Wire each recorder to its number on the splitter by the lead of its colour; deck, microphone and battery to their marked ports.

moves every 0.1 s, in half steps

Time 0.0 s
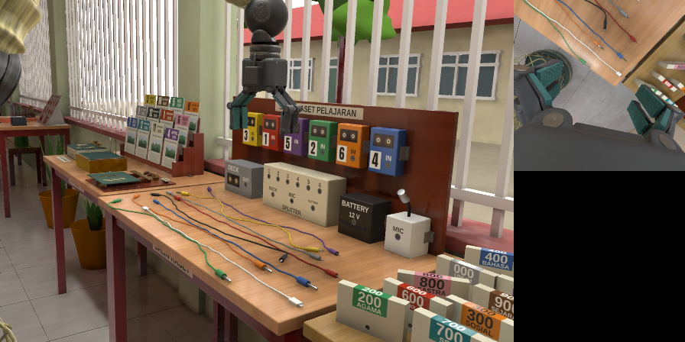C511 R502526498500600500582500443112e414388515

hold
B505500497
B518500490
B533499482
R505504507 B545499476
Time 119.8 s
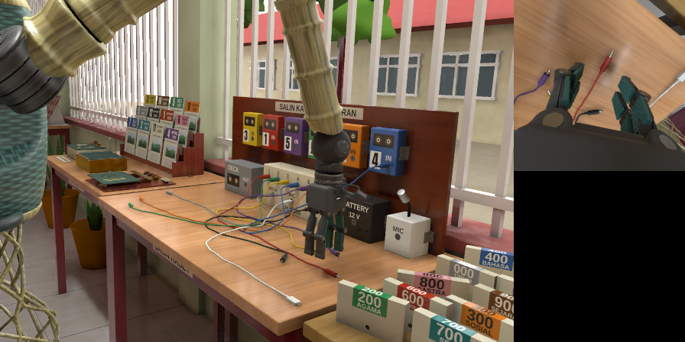C511 R540592510500600500431500427060e495425490

R498504500500504498500
R498508500500508500500
R500516498500514500500
R500524498500520500500
R500532498500522500500
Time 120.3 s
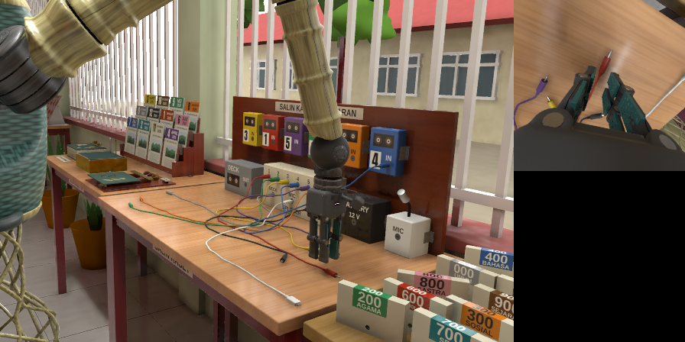C511 R540595510500600500426500433023e497428493

R500534500500520500500
R500530500500514500500
R500524500
R500514498
R498508498
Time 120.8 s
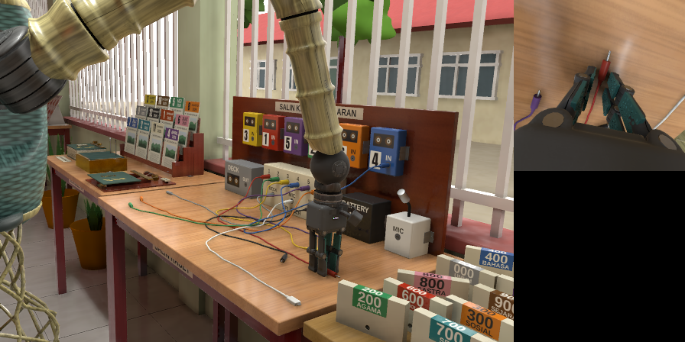C511 R540603510500600500418500443023e500434495

hold
hold
R498502500500500500477
hold
hold
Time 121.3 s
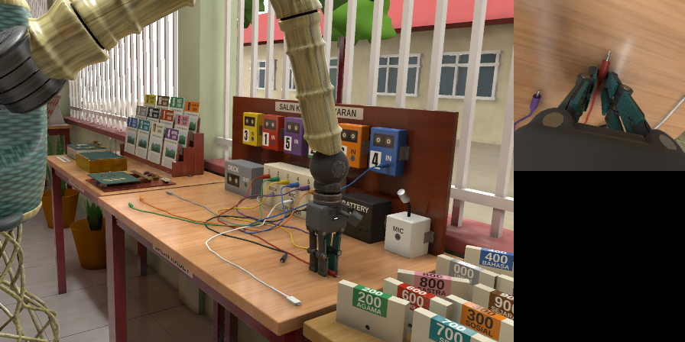C511 R540604510500600500418500443010e500434496

hold
hold
hold
R500490502
R499474504500498500500
R494448515500488500500
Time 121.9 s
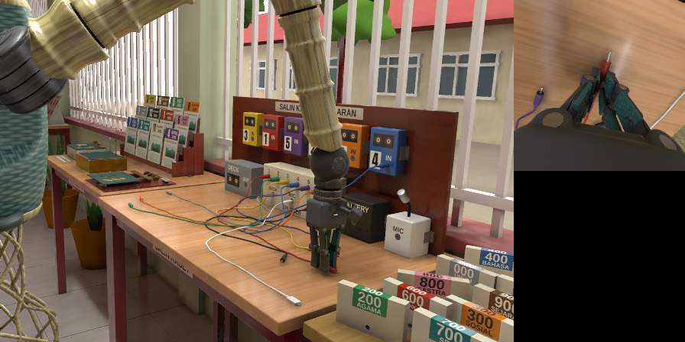C511 R540600510500600500419500442010e499432495

R489428530500480500500e465446493
R478430556500474500500e462448514
R470446582500472500500e463460536
R466462594498472500500e467472550
R463468599498472500500
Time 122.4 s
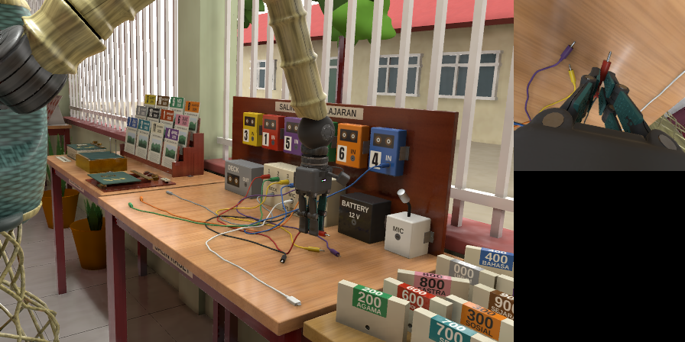C511 R533585530501600499436500423010e489420502

R461468599500472500500
R462468595502472502500
R463468597502472502500
R465470597500472500500
R463470599500472500500
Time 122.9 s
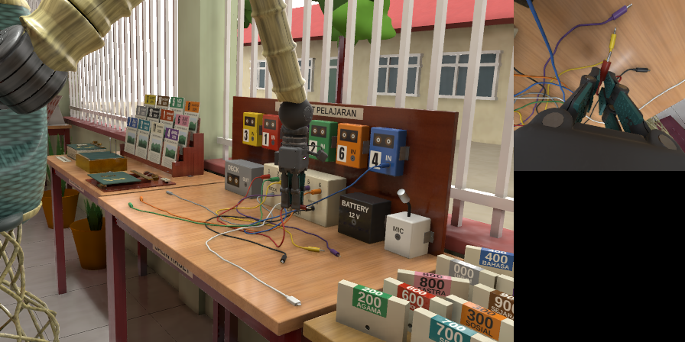C511 R523577556501600499458500409010e480415516

R463468599500472500500e476490530
R465468597502472500500e478492528
R464470595502474502500e477494532
R465470597500474500500e477496532
R465468597500472500500e479498532
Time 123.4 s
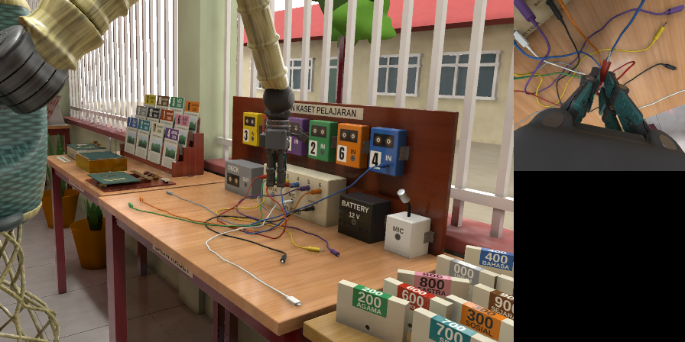C511 R513568582501600499483499401010e472413526

R463468597502472500500e481500531
R463470597502472500500
R465470597500472500500
R463470599500472502500
R463470597500472500500
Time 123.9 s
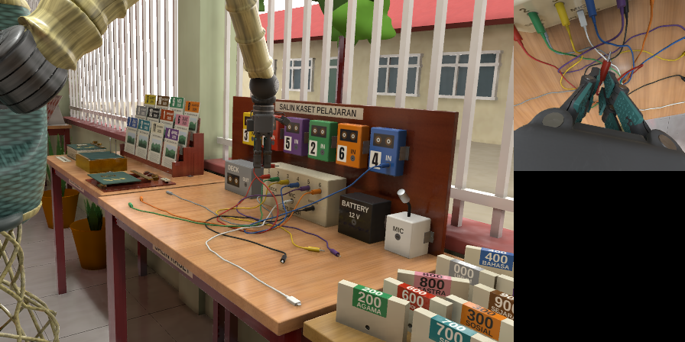C511 R503560609501600499510499400010e466414536

R465468597502472500500
R465468597502472500500e491516532
R465470597502472500500e493520532
R463470597502472500500
R465472597500472500500
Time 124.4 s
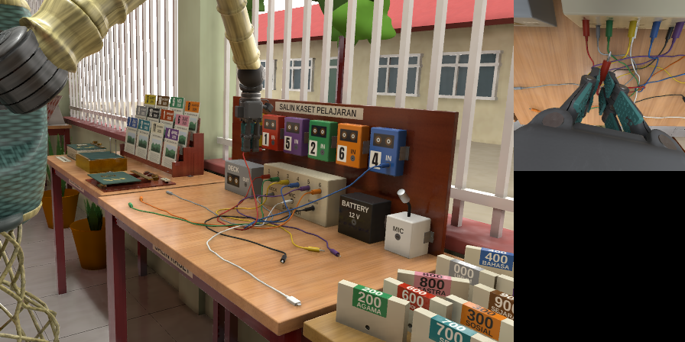C511 R493552636501600500536499407010e462418546

R477474601500470500500
R493484598502470500500
R523502579502474502500
R545514556502478500500
R546514533502488500500
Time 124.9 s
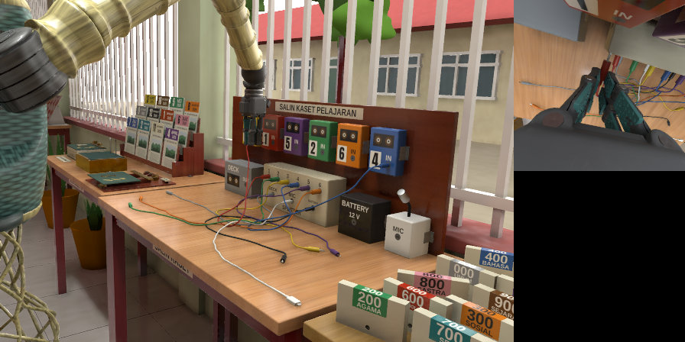C511 R496550656501600500556499417010e464431557

R531506519502496500500e519530507
R514500510
hold
hold
hold
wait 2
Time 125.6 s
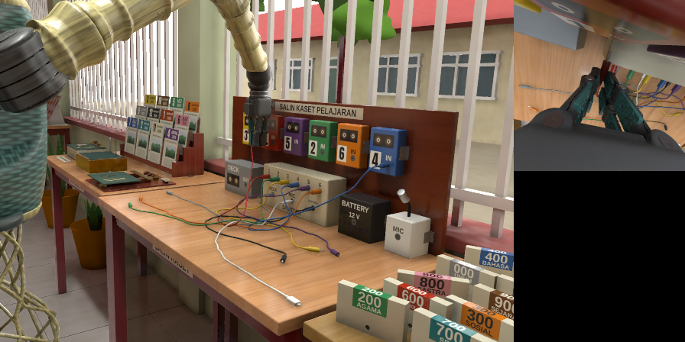C511 R500551659501600501558500418010e466435558

R500500498
hold
hold
hold
hold
R505498505
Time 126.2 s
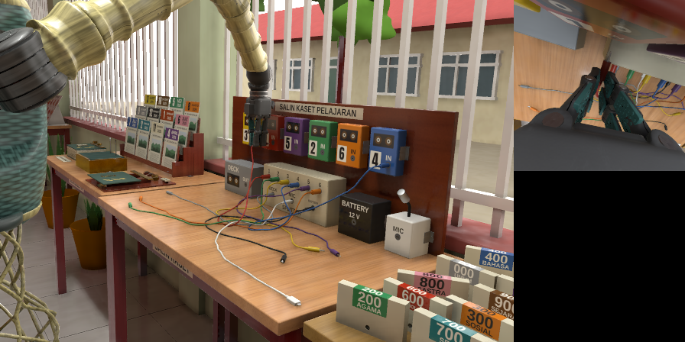C511 R500551659501600501558500418010e466435558

R512496514
R515496516
R512498512
R511498508
R511498508
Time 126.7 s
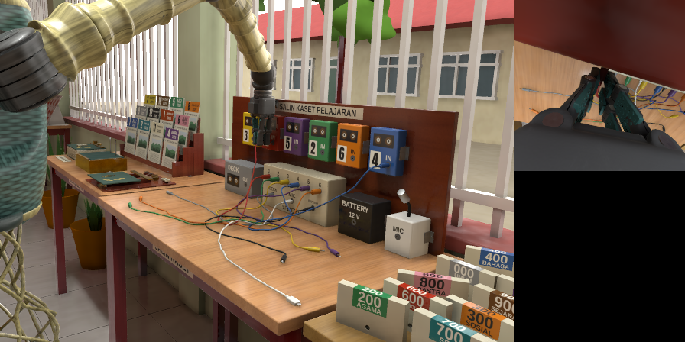C511 R503550662501600500558500418010e467439560

R513498508
R514500510
R516500510
R518500511
R520500513500498500500
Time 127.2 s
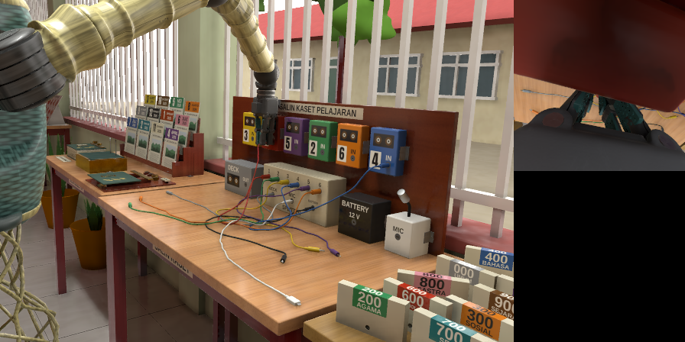C511 R506550663500600499558500418010e468442562

R518500511
R511500508
R500500498504500497500
R495500495
hold
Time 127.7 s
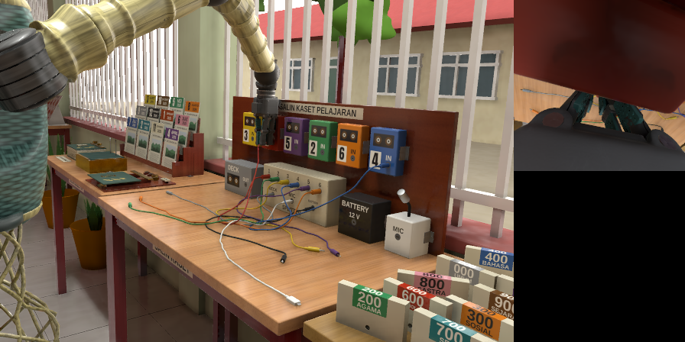C511 R506551663500600500558500419010e468441561

R495498495
hold
R498498498500500500500
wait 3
R498498498
hold
R498498500
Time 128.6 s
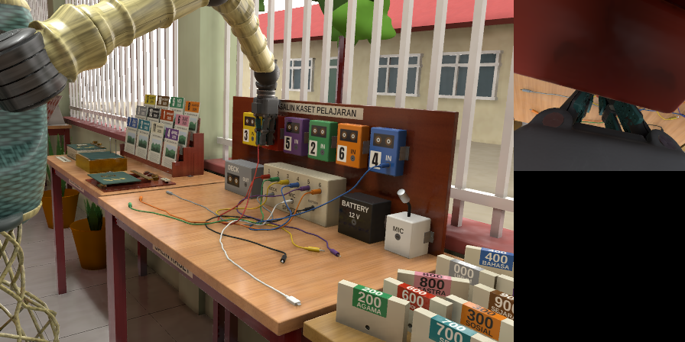C511 R506550663500600500558500419010e468441561

hold
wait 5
R500500500500500500515
hold
hold
hold
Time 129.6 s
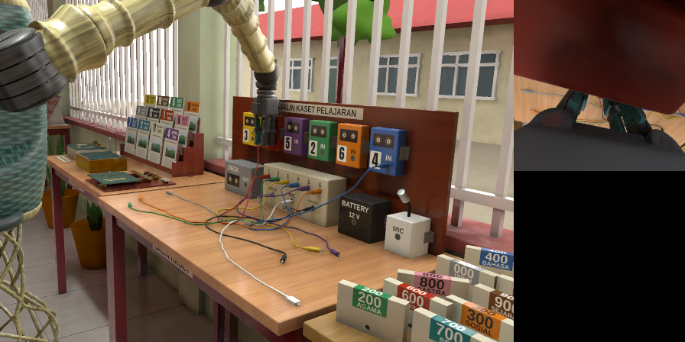C511 R506551663500600500558500419025e468442561

R498496498
R493484495
R484472488498498500500
R461464474498490500500
R437464461500480500535
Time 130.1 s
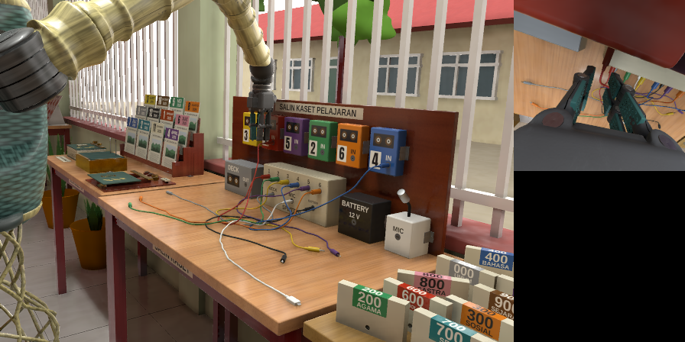C511 R500545659500600500562500422025e466436558

R417480462500474500500
R402504471500470500500
R397532488500468500500e482480499
R399546500498468500500
R399554504498470502500
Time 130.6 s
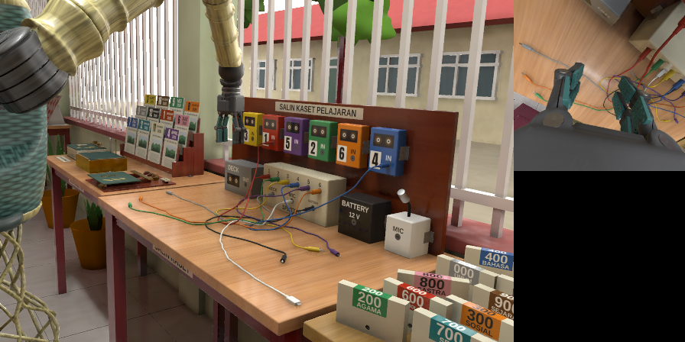C511 R474550655500600499582499443060e460425555

R399552504500470502500
R399552502500470502500
R401550503500470500500
R401552503500470500500e475516532
R399552504500470502500
